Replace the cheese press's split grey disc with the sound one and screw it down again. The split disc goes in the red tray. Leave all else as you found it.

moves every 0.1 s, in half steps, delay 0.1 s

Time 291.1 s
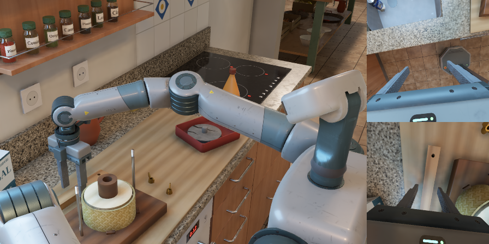C528 R423709521500600500582500443065e507629533 L454658357500600500549500587128e507593290

hold
hold
hold
R503498502500500500460
R503498502500500500460
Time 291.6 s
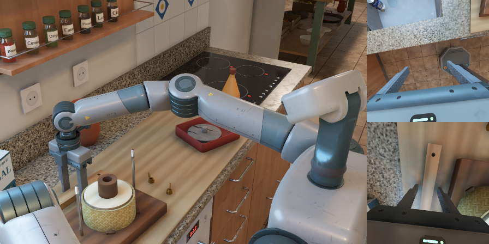C528 R423711521500600500582500443059e507631533 L454658357500600500549500587128e507593290

R502498501499500502460
R503498500499500502465
R503496500
R503484500
R504464498
R513430492e508454496
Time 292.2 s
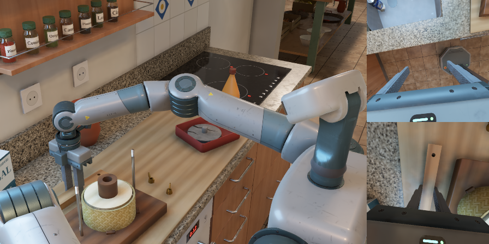C528 R423710521500600500582500443035e507630534 L454658357500600500549500587128e507593290

R526402481e513434499
R538382468
R548376460
R554378452
R559382449
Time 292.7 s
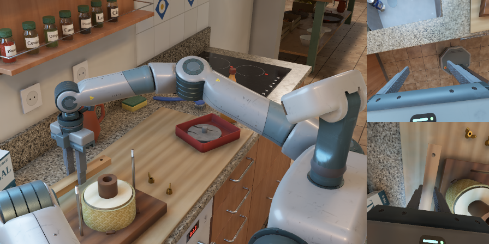C528 R429689516499600500582501443035e513613536 L454658357500600500549500587128e507593290

R562386444
R566388442
R569392438
R571398435e536428487
R575410433
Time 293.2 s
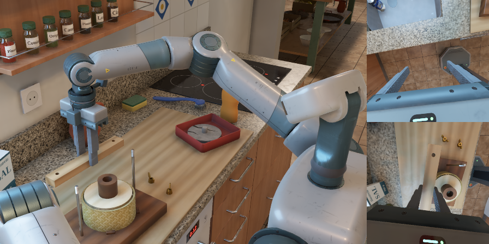C528 R442666504499600500582501443035e522596536 L454658357500600500549500587128e507593290

R574428435
R560468447
R543506464
R523532482
R510538493
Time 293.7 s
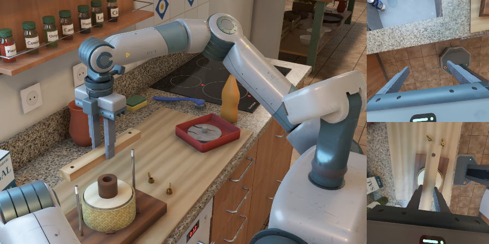C528 R454657492499600500582500443035e527589536 L455658357500600500549500587128e507593290

R506526499
hold
hold
hold
hold
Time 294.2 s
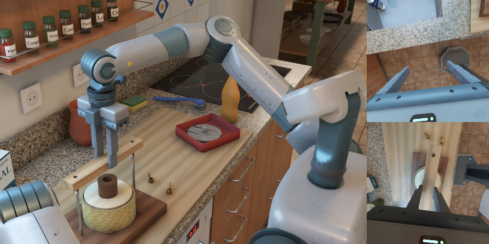C528 R454662491500600500582500443035e527591537 L454658357500600500549500587128e507593290

R502498501
hold
hold
R503498500
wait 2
R503500500
R504502501
